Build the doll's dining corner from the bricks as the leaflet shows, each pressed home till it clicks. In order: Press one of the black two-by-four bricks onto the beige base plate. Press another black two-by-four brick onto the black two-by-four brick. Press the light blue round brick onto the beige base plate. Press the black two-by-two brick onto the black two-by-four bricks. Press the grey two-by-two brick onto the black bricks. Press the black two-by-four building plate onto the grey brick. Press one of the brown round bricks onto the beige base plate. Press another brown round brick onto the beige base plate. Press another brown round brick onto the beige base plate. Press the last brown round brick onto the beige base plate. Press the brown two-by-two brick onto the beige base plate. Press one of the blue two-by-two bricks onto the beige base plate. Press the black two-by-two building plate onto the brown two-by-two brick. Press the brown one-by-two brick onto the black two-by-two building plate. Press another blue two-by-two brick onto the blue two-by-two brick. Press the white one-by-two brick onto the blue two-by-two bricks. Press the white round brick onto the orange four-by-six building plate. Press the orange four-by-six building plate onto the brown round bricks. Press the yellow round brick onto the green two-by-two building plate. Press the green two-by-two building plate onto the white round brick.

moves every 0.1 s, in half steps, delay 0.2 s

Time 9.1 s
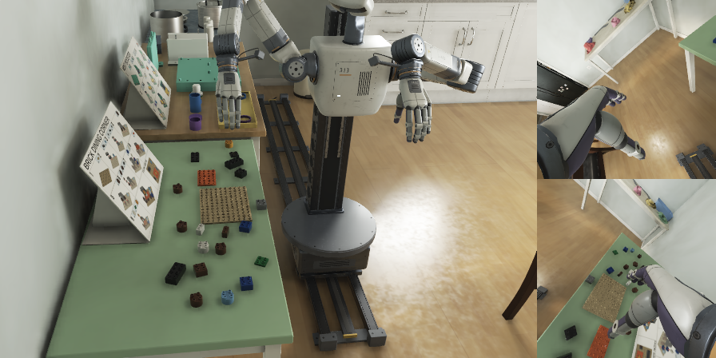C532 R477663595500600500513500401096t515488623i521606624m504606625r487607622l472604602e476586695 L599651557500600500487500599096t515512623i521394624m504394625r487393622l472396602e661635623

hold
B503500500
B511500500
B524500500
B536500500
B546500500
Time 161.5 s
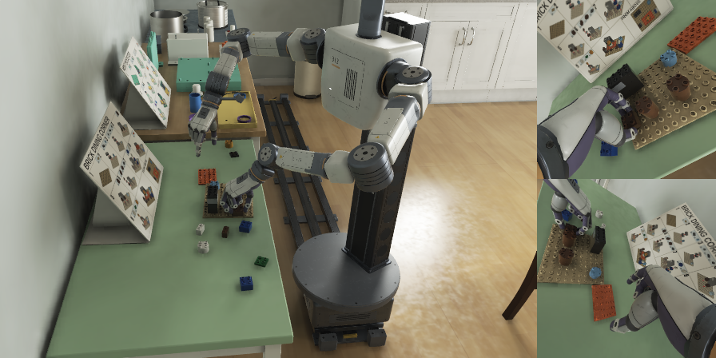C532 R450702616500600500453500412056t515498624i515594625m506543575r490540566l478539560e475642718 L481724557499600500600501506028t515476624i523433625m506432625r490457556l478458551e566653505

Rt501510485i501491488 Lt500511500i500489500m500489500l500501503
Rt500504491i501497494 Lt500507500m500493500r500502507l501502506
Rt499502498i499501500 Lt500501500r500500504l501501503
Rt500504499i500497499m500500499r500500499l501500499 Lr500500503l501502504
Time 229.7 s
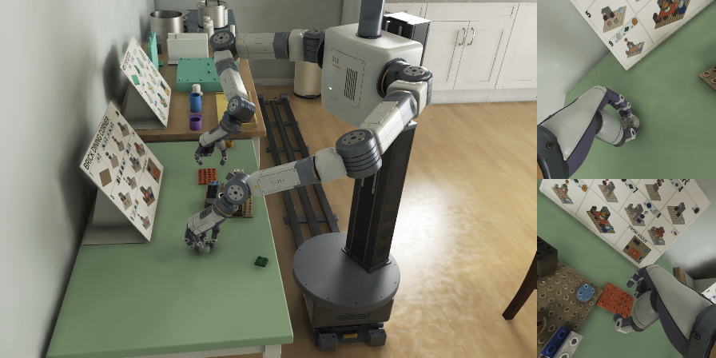C532 R453715610500600500401500489038t515510622i515582620m507544574r490540565l479539559e462637688 L459725515500600500599500510025t515475625i524437626m506435625r490457556l478458551e559645508

Rm500500502
R500502500t499497499
Rt498499500
Rt498500500
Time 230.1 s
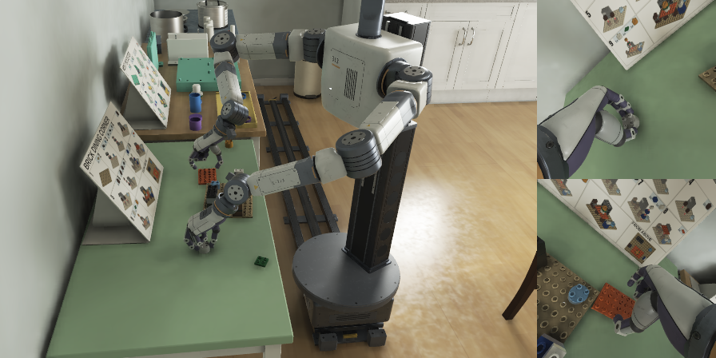C532 R450719611500600500401500487042t515508619i515585619m507544574r490540566l479539559e463638691 L459725514500600500599500510025t515475625i524437626m506435625r490457556l478458551e559645508

Rt500500499
hold
hold
R502508503
R501516506
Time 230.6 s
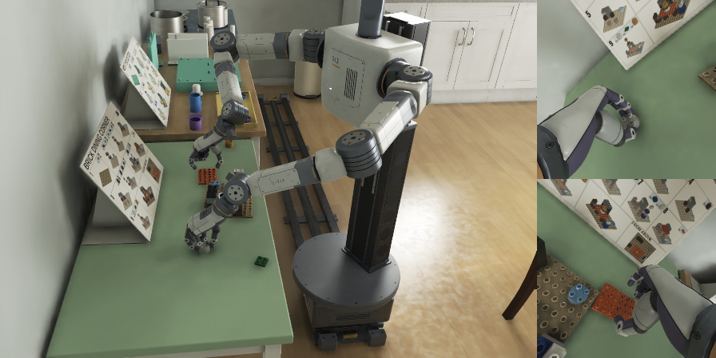C532 R450719611500600500401500487042t515508618i515586619m506544574r490540566l479539559e463638691 L459725514500600500599500510025t515475625i524437626m506435625r490457556l478458551e559645508

R500528507
R499534503
R500534500
R500528500
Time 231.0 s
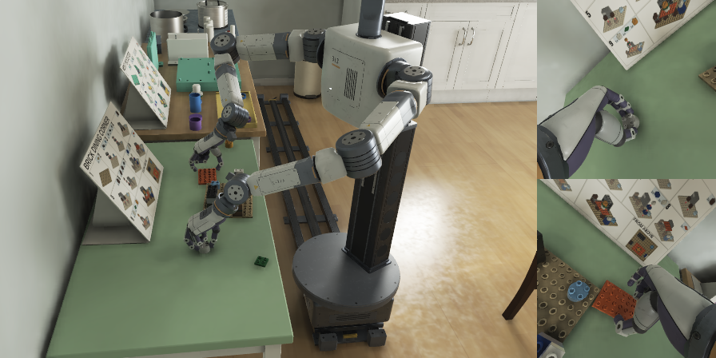C532 R450722612500600500401500487042t515507618i515586619m506544574r490540566l479539559e463640691 L459725514500600500599500510025t515475625i524437626m506435625r490457556l478458551e559645508

R500520500
R500516500
R500510500
hold
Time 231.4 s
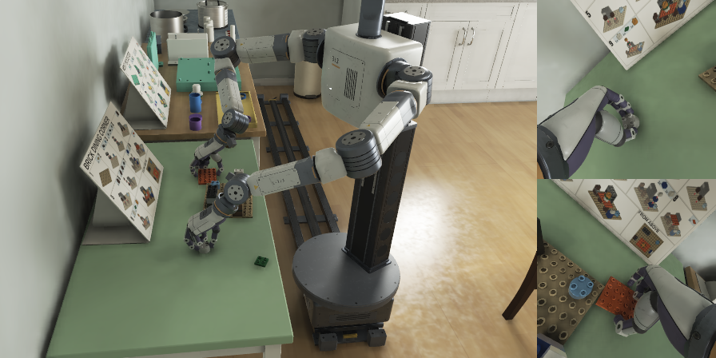C532 R451728612500600500401500487042t515507618i515586619m506544574r490540566l479539559e463643690 L459725514500600500599500510025t515475625i524437626m506435625r490457556l478458551e559645508

hold
R500506500t500505494i500495493
R500508500t500505493
R500508500t500505492i500495492
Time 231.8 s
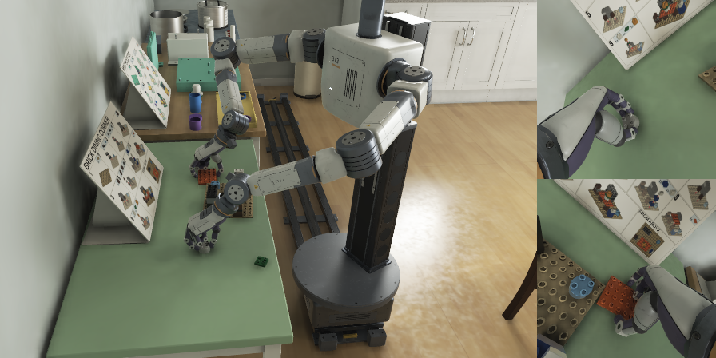C532 R450728612500600500401500487042t515508618i515586619m506544574r490540566l479539559e463643690 L459725514500600500599500510025t515475625i524437626m506435625r490457556l478458551e559645508

R500506500t501504503i501496503m500500499r500500499l500500499
Rm500500497r500500498l500500498
Rt501506500i501494499r500500497
Rt501506496m500500497l500501498
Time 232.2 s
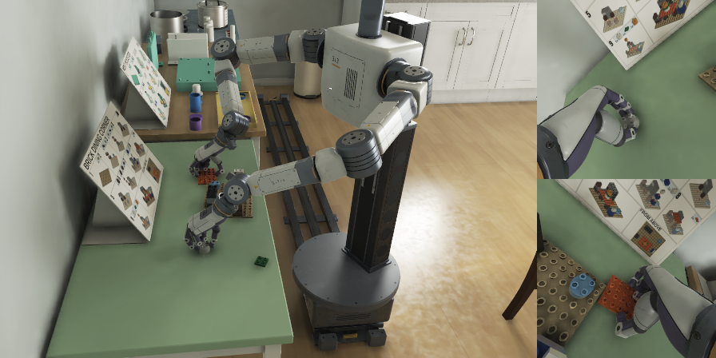C532 R450729612500600500401500487036t514512612i515581614m506544574r490540566l479539559e463644689 L459725515500600500599500510025t515475625i524437626m506435625r490457556l478458551e559645508

Rt501506495i501494495m500500498r500501498
hold
Rt500507499i501491499m500500498r500501498l501500498
hold
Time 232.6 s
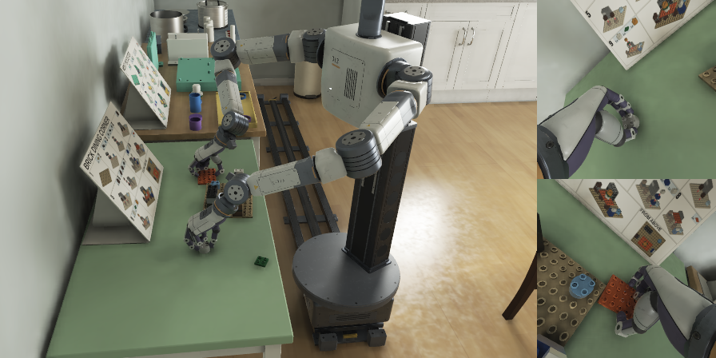C532 R450729612500600500401500487035t515513611i515582612m506544571r490540563l478540557e463644689 L459725514500600500599500510025t515475625i524437626m506435625r490457556l478458551e559645508

R500492500500500500500t500509499i501489498m500500498r500500498
R501472502e497478507
R504440495t500511498i501489497m500500498r500501498l500501499
R511410487498502501500t501512498i502488497m500500498l500501498
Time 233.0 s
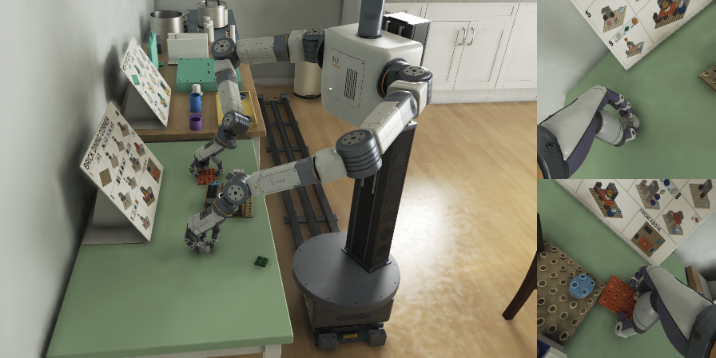C532 R451728612500600500401500487035t515512611i515581612m506544568r490541561l479540555e463644690 L459725514500600500599500510025t515475625i524437626m506435625r490457556l478458551e559645508

R527404467496504500500 Lt501481495m500508497
R547418446496506500500t501514498i502486497m500500498r500500498e487476456
R563446427497506499500e483486419
R572468411497506499500t501515497i501485496m500501498r500501498l500500499e487502393
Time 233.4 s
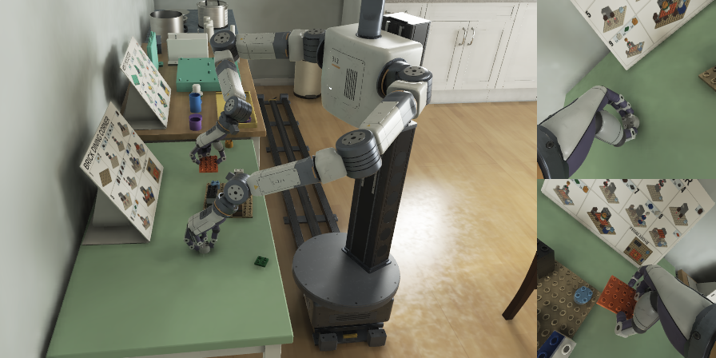C532 R453715610500600498401499488035t515512611i516581612m506544566r490542559l479541553e462638690 L459725514500600500599500510025t515475625i524437626m506435625r490457556l478458551e559645508

R574484410497506499500t501516497i502484496e494514387
R576490409496506500500e502520384
R574500413t501518496i502483495m500500499l500501499e511524383
R571520417496504500500e518530391
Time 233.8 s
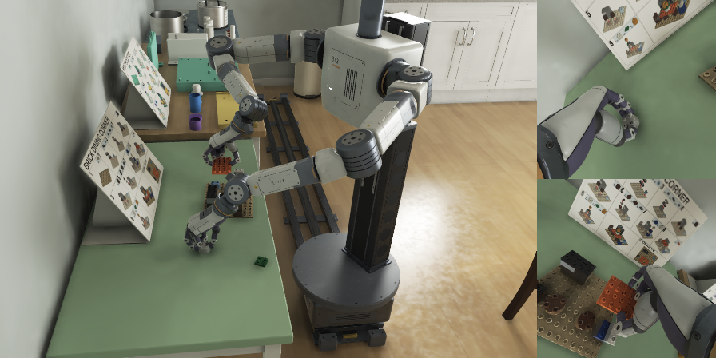C532 R467707592500600496400499493036t515512611i516581612m506545564r490543557l478541552e460637673 L459725514500600500599500510025t515475624i524437626m507435625r490457556l478458551e559645508

R555540436497504499500
R531550462
R512542488
R502524499
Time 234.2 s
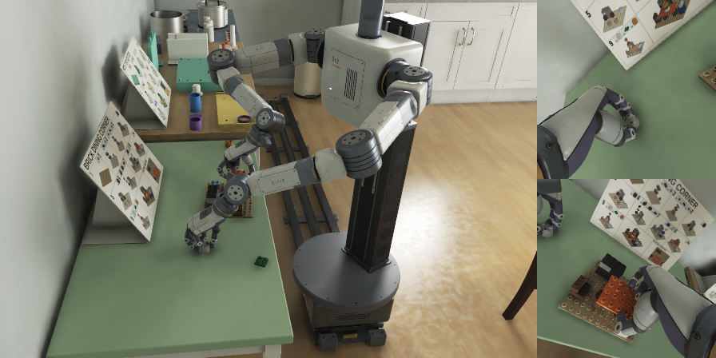C532 R479710578499600494400499495036t515512611i515581612m506545563r490543557l478542551e463643652 L459725514500600500599500510025t515475624i524437626m507435625r490457556l478458551e559645508

hold
Rt500518496m500500499r499500499
hold
hold
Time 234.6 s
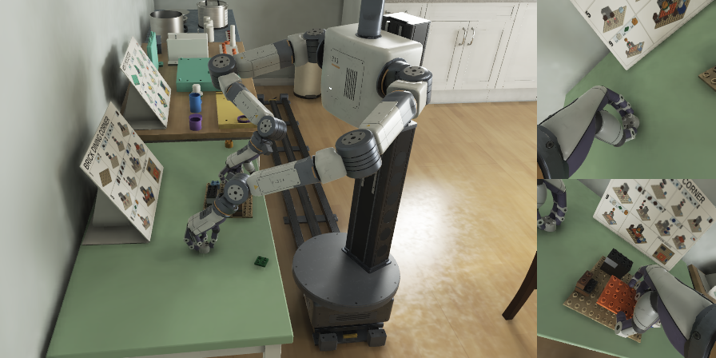C532 R480715577499600494400499496036t515512611i515581612m506545563r490543557l478542551e464646650 L459725515500600500599500510025t515475624i524437626m507435625r490457556l478458551e559645508

hold
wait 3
R498502501499500498500 Lt503481495i498511496
R498504501499500494500
R498508501
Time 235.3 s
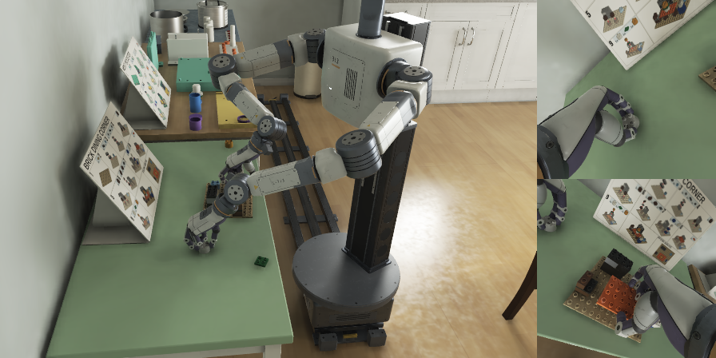C532 R480715577499600494400499496036t515512611i515581612m506545563r490543556l478542551e464646650 L459725514500600500599500510025t515475624i524437626m507435625r490457556l478458551e559645508

R498508501
R500508500
R500508500
R500510500
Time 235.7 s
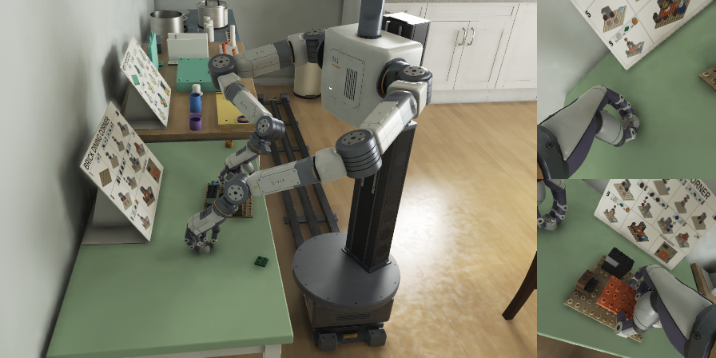C532 R480716577502600493400502496036t515512611i515581612m506545563r490543556l478542551e464647651 L459725514500600500599500510025t515475625i524437626m507435625r490457556l478458551e559645508

R500514500
R500522500
R500528500
hold
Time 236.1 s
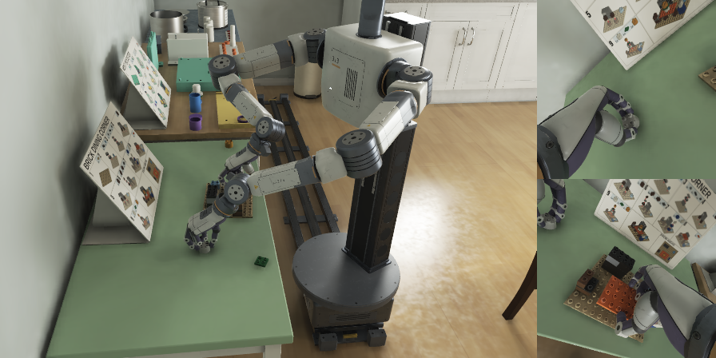C532 R480717577502600493400501496036t515512611i515581611m506545563r490543556l478542551e464648651 L459725515500600500599500510025t515475625i524437626m507435625r490457556l478458551e559645508

hold
R498514501e501500497
R499506503e499496498
R501502502e499494498
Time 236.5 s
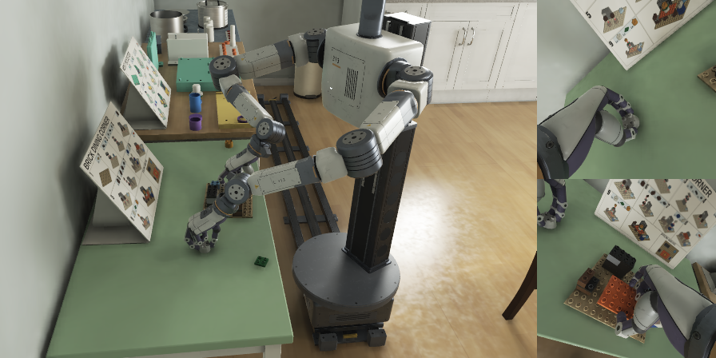C532 R480718577501600492400501496036t515512611i515582611m506545563r490543556l478542551e464648651 L459725515500600500599500510025t515475625i524437626m507435625r490457556l478458551e559645508

R501500502
L500500500
R500500500
hold
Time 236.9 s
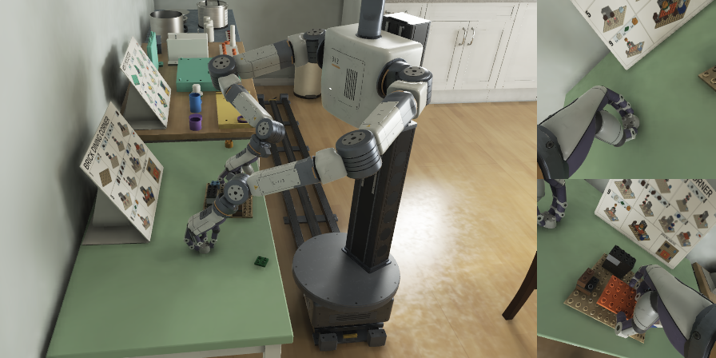C532 R480718577502600493400502496036t515512611i515581611m506545563r490543556l478542551e464647651 L459725514500600500599500510025t515475625i524437626m507435625r490457556l478458551e559645508

hold
R500500500t501513498i502487498
Rt500505499i500496499
Rt500499502i500501502
R500498500i500502502
hold
R500498500t500499501i500501501
R500494500t500499501
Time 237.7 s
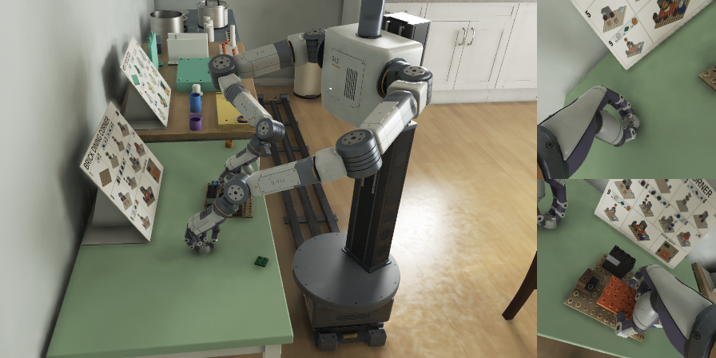C532 R480718577502600493400502496036t515512612i515582612m506545563r490543556l478542551e464647651 L459725515500600500599500510025t515475625i524437626m507435625r490457556l478458551e559645508

R500488500
R500482500i500500501m500499505r500499504l500500502
R500476500t500500499m500499506l501498505
R500468500m500500506r501497504l500499503
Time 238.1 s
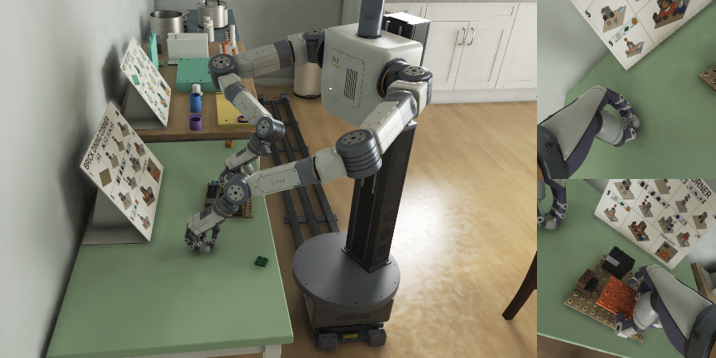C532 R480717577502600493400502496038t515510614i515583613m506545563r490543556l478542551e464647651 L459725515500600500599500510025t515475625i524437626m507435625r490457556l478458551e559645508

R498460501m500500506r500499505l501498505
R500454500m500500506r500499505
R500468500
Rr500500502l500500502
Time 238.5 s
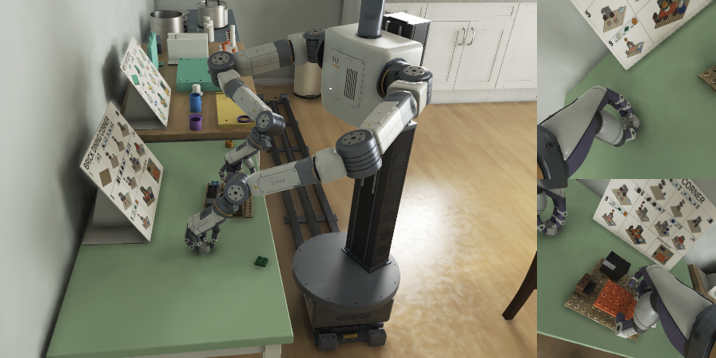C532 R480712577502600493400502496038t515510613i515583614m506544569r490540561l478540555e463644651 L459725515500600500599500510025t515475625i524437626m507435625r490457556l478458551e559645508

Rr500500501
R499500498r500500501
hold
Rt500500501i500501501m500500501
